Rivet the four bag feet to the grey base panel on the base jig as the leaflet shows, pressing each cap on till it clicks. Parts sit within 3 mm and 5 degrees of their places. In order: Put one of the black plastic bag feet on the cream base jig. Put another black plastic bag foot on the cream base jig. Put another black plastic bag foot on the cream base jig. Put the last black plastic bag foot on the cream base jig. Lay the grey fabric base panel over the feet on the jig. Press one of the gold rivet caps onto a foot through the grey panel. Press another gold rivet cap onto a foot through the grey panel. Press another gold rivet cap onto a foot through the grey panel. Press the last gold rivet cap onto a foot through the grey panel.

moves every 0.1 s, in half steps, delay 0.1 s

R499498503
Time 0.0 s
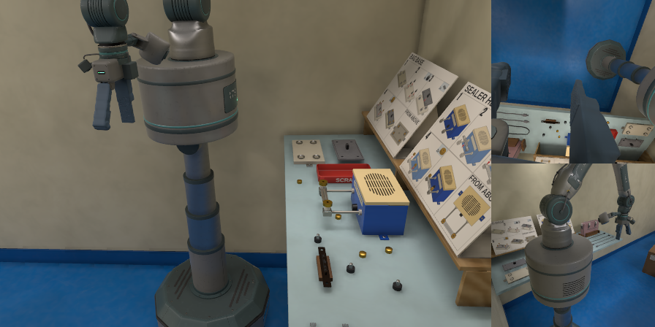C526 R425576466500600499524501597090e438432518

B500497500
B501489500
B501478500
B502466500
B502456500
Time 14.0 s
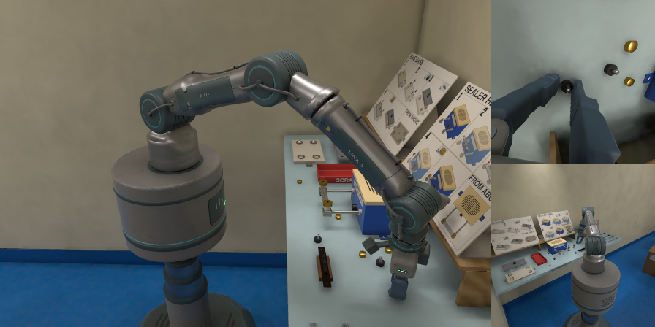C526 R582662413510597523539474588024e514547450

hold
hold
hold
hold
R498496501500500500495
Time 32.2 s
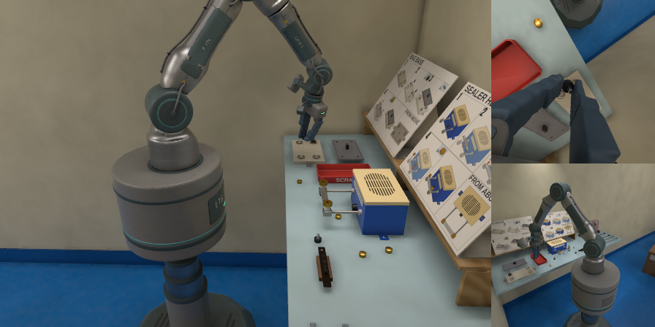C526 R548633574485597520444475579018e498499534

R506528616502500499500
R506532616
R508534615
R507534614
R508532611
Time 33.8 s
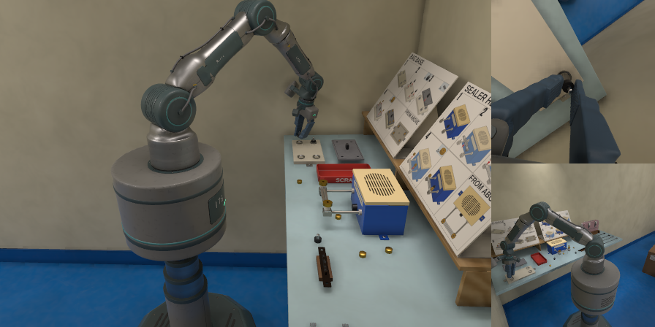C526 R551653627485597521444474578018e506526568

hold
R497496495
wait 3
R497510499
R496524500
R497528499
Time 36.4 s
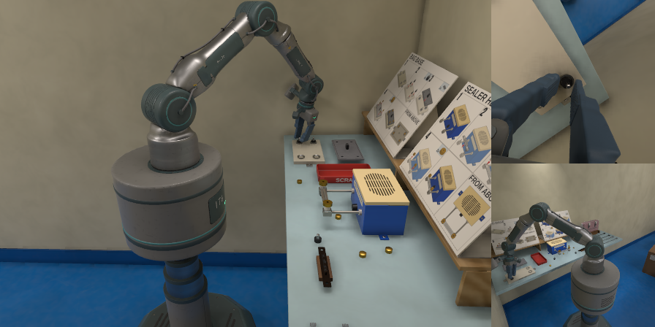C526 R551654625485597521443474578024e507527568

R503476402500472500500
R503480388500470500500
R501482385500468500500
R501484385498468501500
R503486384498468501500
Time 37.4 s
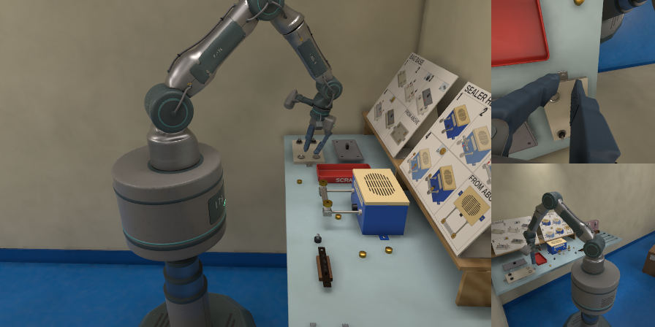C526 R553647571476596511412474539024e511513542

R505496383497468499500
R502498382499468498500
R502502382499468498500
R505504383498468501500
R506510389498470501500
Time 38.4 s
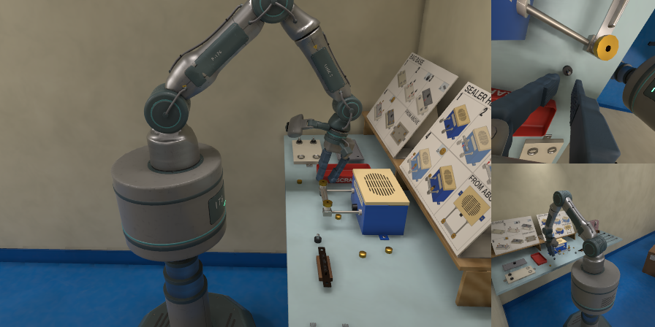C526 R556652519474597499404474493024e516512517

R501516488497496499500
hold
hold
hold
R488504499
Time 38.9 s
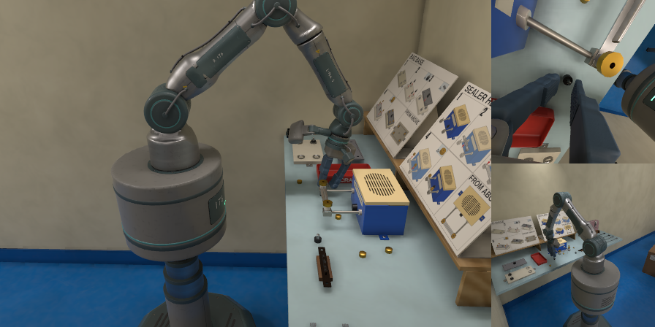C526 R557655517474597497404474491024e518515516

R483510498
R484520499
R495526498
R497528499
R502524499
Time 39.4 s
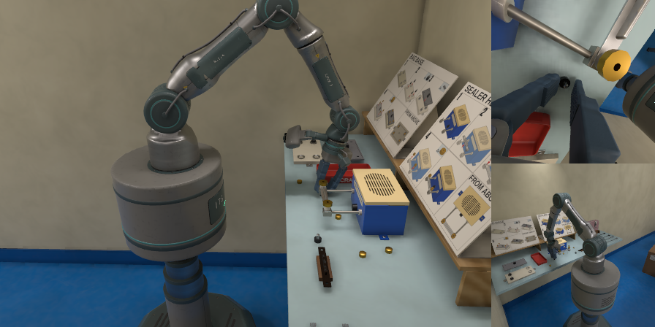C526 R555659517474597497404474491024e519516516

R500514500
hold
hold
hold
R497498499502500499490
hold
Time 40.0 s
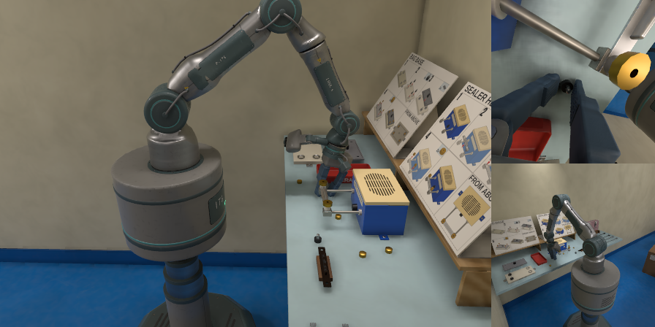C526 R555662517474597497404474491024e521519516

R497498499500500500500
hold
hold
R499496498500500500495
hold
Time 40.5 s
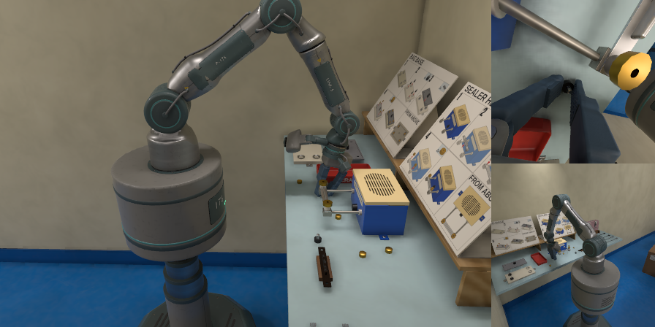C526 R555662517474597497404474491018e521519516

hold
R497498499
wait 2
R498480501
R498462505
R500444527500506500500
R502442551500514500500
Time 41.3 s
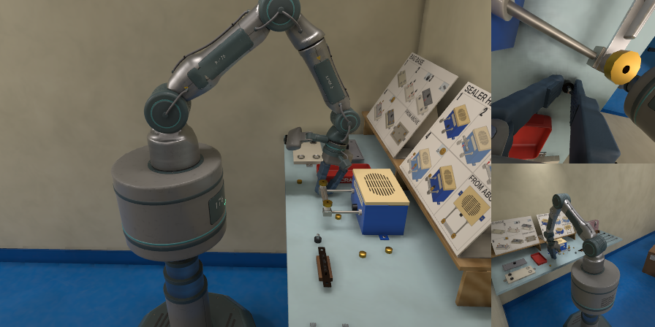C526 R555659518474597497404474491018e520516516

R507446580500522500500
R509460596500526500500
R511476609502528499500
R510490612502526499500
R510498612503526501500
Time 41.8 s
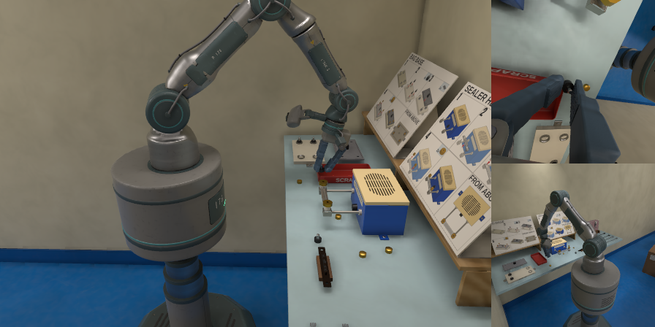C526 R557649534474597500404474506018e514512526

R509500613503526501500
R509498613502528499500
R510498612502526499500
R510498607502526499500
R511498600504524498500
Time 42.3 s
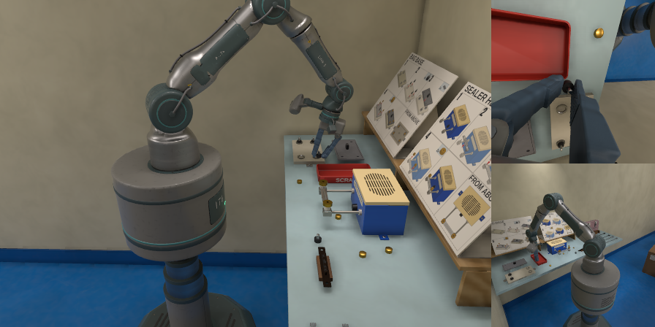C526 R560648566475597507408474530018e514516539

R509500588504520498500
R507502571502518499500
R503514546502516499500
R500522522502512499500
R500518504
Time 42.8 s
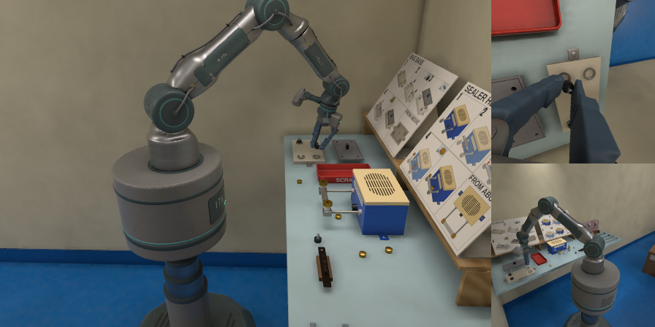C526 R562649586477597511415474545018e515521548

hold
hold
hold
R496512497
R496526497
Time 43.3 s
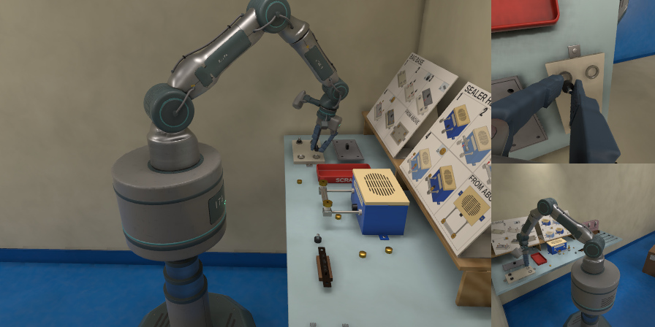C526 R562652587477597513416474547018e515522549

R496532497
R497522499
R496512497
hold
hold
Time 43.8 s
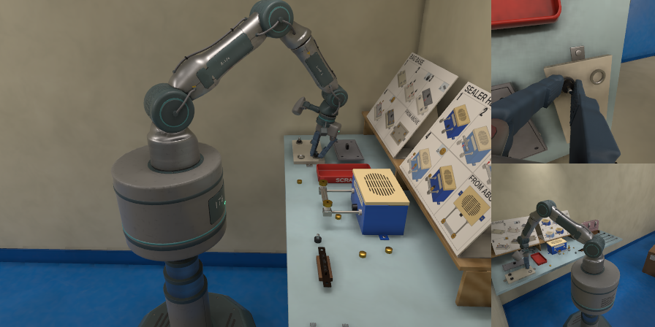C526 R562658587477597513416474547018e518526550

hold
R497496499500500500510
R497496499500500500506
hold
hold
hold
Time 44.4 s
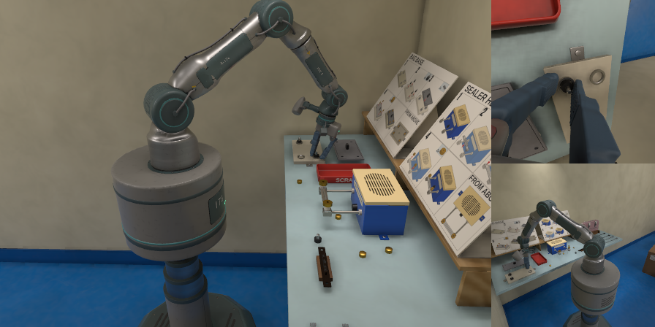C526 R561658587477597513416474547024e517526550

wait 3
R498478496
R494460488
R483450462
R466456434
R457460412
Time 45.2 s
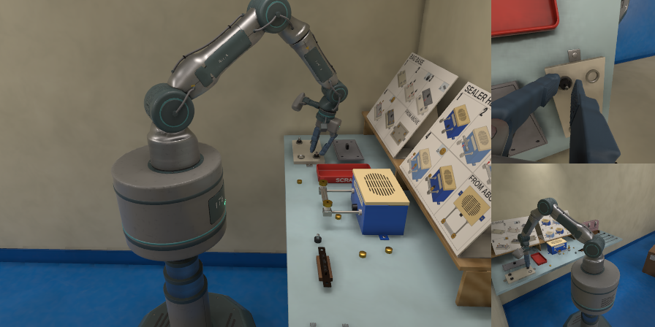C526 R560653584477597513416474547024e515521547

R453460400
R452462394
R454462393
R453468391
R457470390
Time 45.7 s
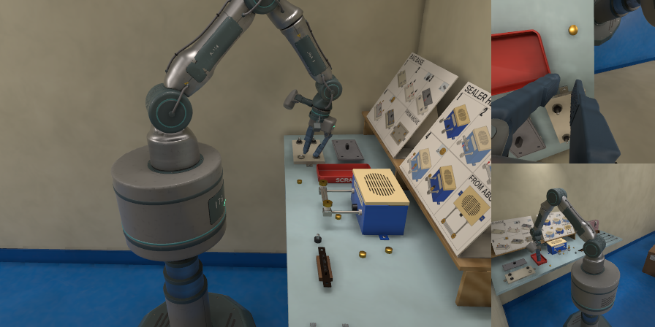C526 R551644562478597513416474547024e507506533

R462476387
R465480385
R469486383
R471488382
R474492380
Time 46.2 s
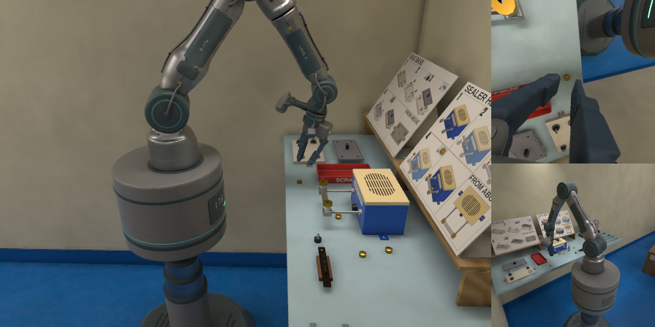C526 R542638532478597514416474547024e500498518

R477496381
R479498380
R482498381
R481498379
R481500379
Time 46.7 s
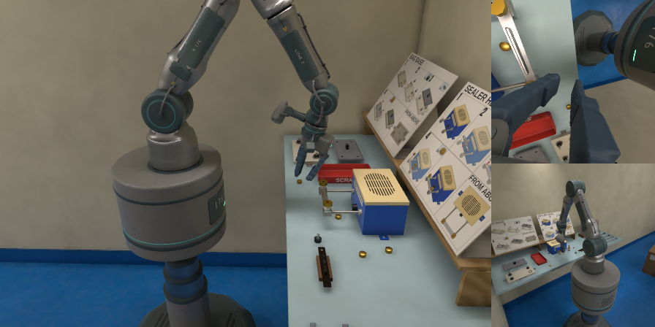C526 R537637505478597514416474547024e497496502

R481500379
R482500381
R484502382
R491510386
R514532405
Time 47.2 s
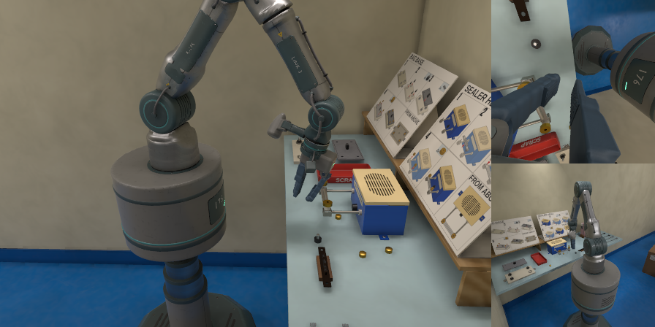C526 R532637473478596514416474547024e495498487

R538554433
R549564464
R548560484
R534548496499500498500
R520538499
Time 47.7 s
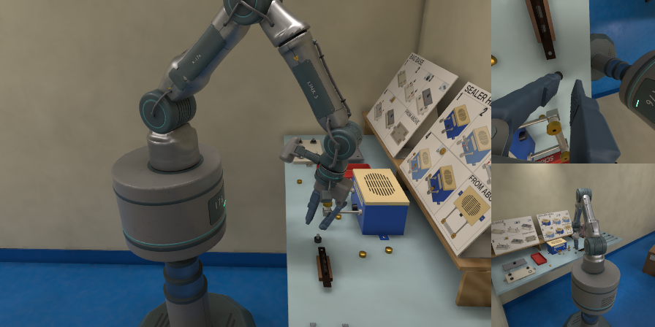C526 R540649457477596513416473547024e505510476

R506522499
hold
hold
hold
hold
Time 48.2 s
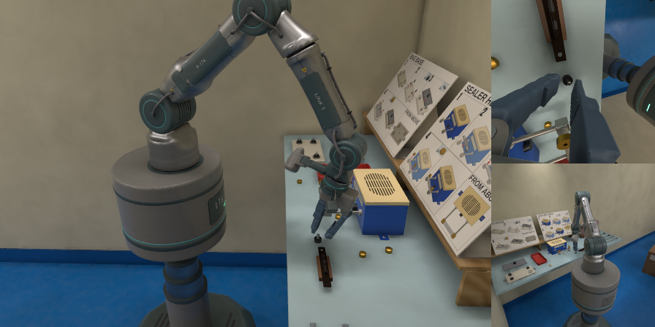C526 R543655457477597513416474547024e509514475

R499498503
R498498505
hold
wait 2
R493504504
R488510506
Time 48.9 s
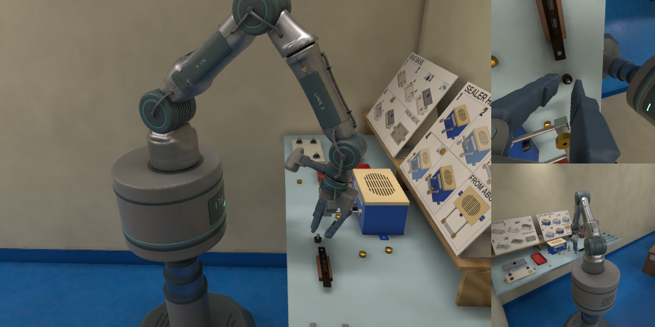C526 R542655458478597513416474547024e509514475

R488520506
R495526503
R498528501
R500524500
R498514501
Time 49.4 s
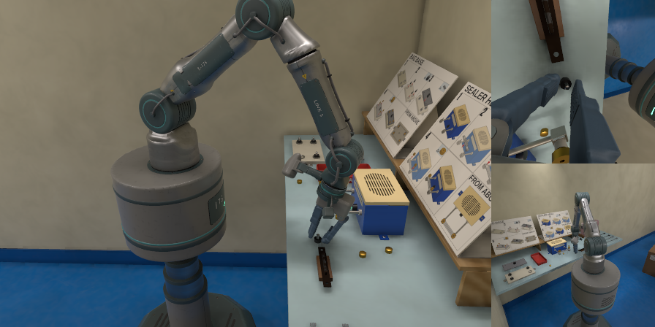C526 R541660458477597513416474547024e511517474

hold
hold
R499498503500500500490
hold
hold
hold
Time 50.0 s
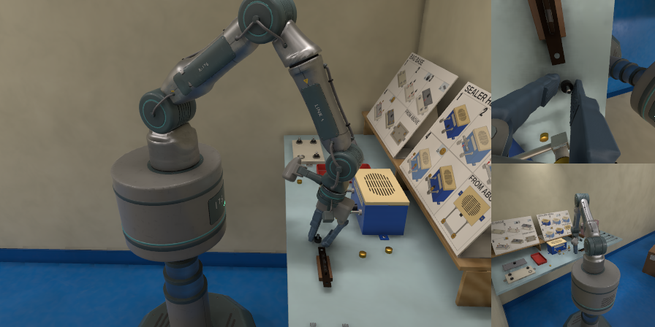C526 R541662458477597513416474547024e512519473

hold
hold
R498498501500500500495
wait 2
R498480501497502499500
R499458503497504499500
R499430503500508500500
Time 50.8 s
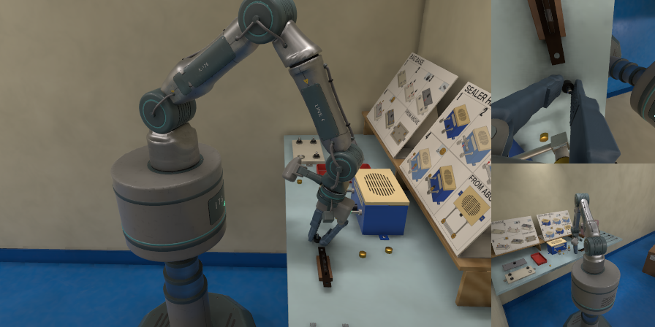C526 R541662458477596513416474547018e511518474

R497416504501514502500
R500400509500520500500
R500396522500524500500
R503414555500526500500
R505442583501528502500
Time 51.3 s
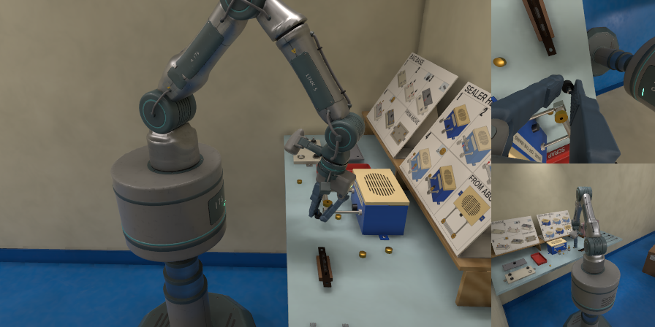C526 R541641460480597515423475558018e500505479

R506472607501526502500
R507490614502524499500
R507498618502522499500
R507500618502524499500
R507498618502524499500
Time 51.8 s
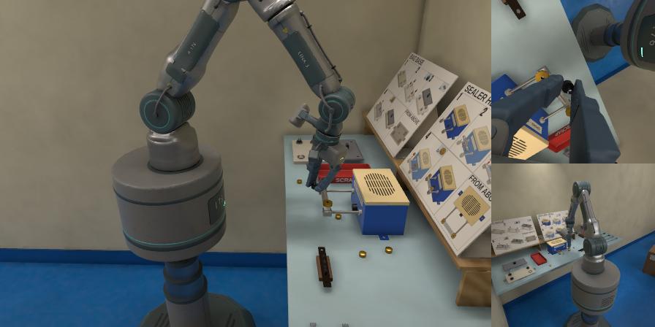C526 R543633484483597519438475574018e496497492

R506500616502524499500
R506498616502522499500
R508498615502522499500
R506500616502522499500
R507502614502524499500
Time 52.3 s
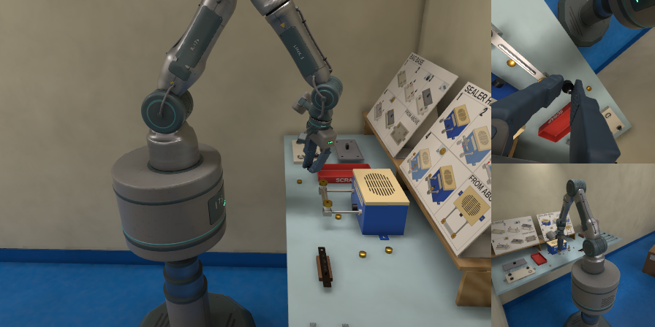C526 R544633513487597521454475585018e495495506

R507504614502524499500
R507508614504524498500
R507512614504522498500
R507516614502524499500
R507520614502524499500
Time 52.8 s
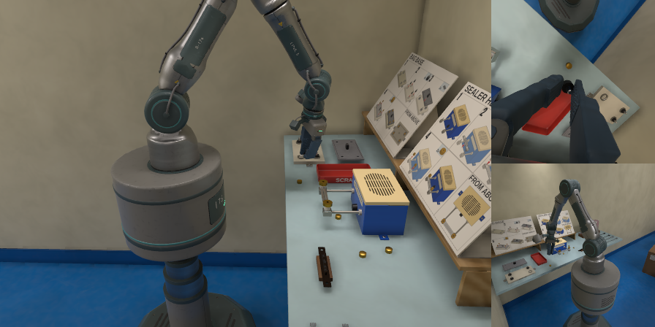C526 R546635542492597524472475592018e496495519

R508526611502524499500
R507530609501522497500
R509532608501522497500
R507532605502522499500
R507530596502522499500
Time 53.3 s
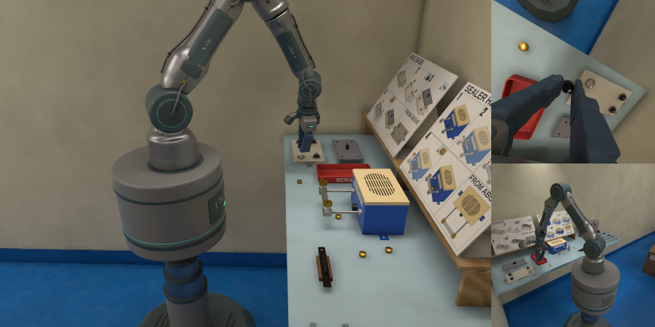C526 R548642570497597525490475596018e499500534

R506528582502518499500
R504526568501514497500
R501528542502512499500
R501528520502510499500
R500520504502506499500
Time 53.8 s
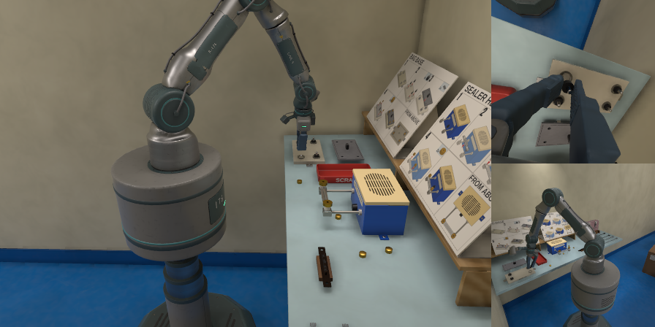C526 R549649588501597525504475597018e502507547

hold
hold
hold
hold
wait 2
R497496495
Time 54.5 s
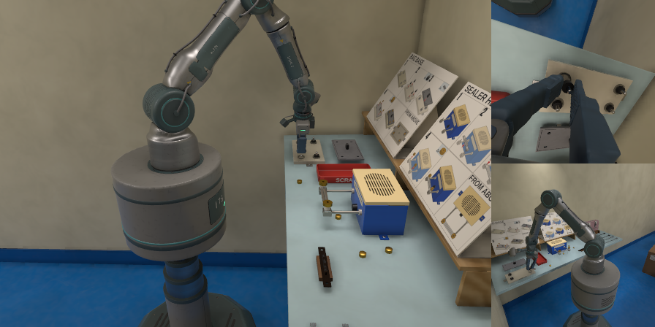C526 R549652590502597526507474596018e504509548

hold
hold
hold
R498512501
R500526500
R499530498
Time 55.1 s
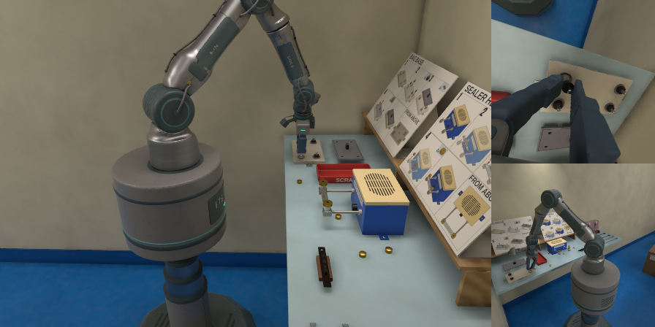C526 R549653589502597526507474596018e504509548

R499522498
hold
R497502499
hold
hold
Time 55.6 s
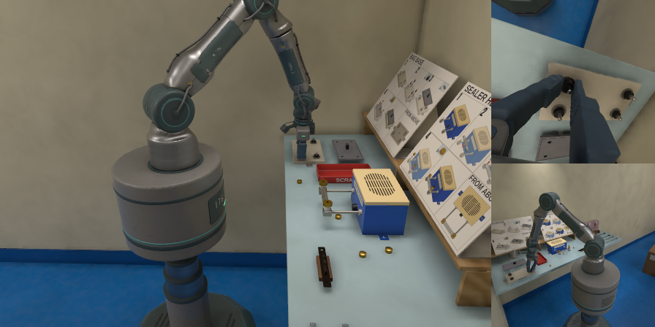C526 R549658589502597526507474596018e507513549

R497498499500500500510
R497498499500500500506
hold
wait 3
R502480499500500500504
R508462503
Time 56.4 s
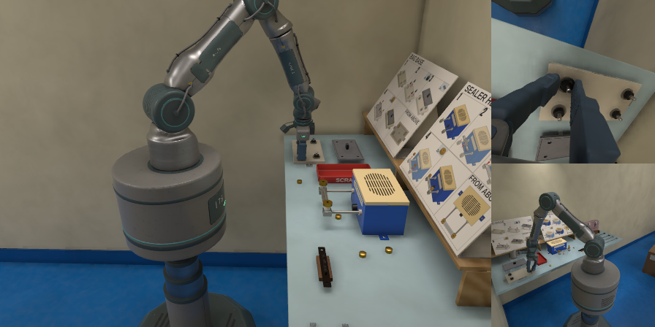C526 R549658589502597526507474596024e507513549

R534454509496500500500
R558462517491500500500
R587470525487500500500
R598476528485500501500
R604484532482500500500
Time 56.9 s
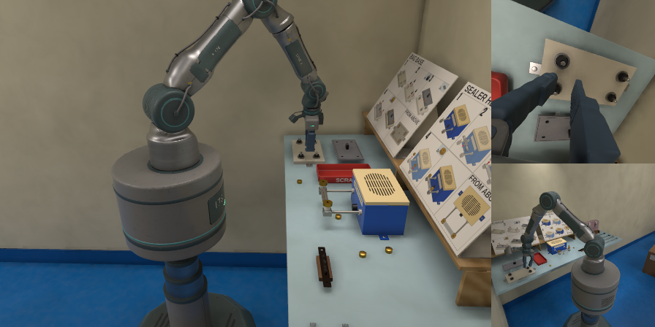C526 R560650593501598521507479598028e507513550

R604490532484500499500
R600494532486500498500
R593496528487500500500
R581498526488500499500
R567500522490500498500
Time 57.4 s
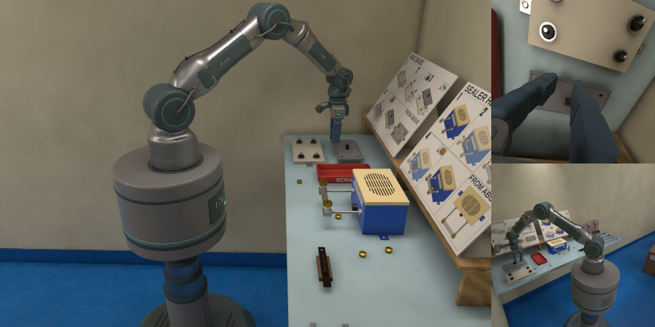C526 R584648600500600508508492599028e517530557

R548502515493500499500
R530508509495500498500
R513506504
hold
R497496499
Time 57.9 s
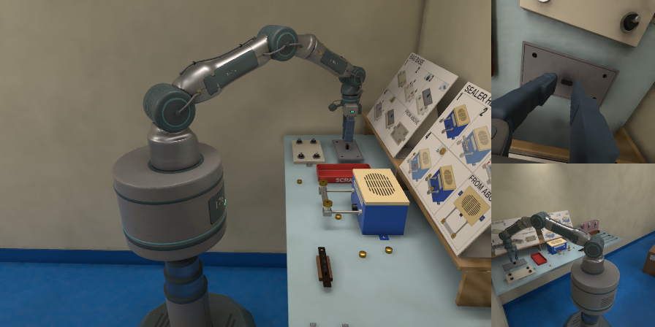C526 R597650605500600499508501600028e522545561

hold
hold
R500500500
R503504501500498500500
R502512499
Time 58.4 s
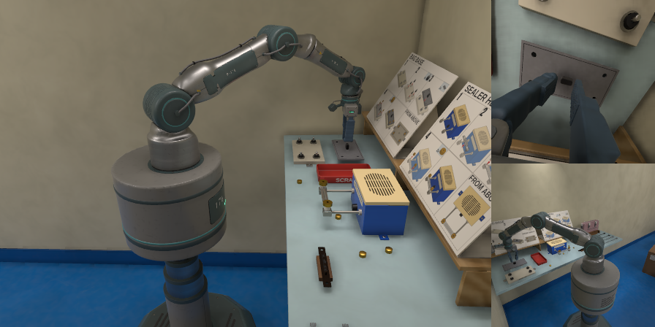C526 R598650605500600500508500600028e522545561

R499520498
R497524499
R497524499
R497520499
R496518497
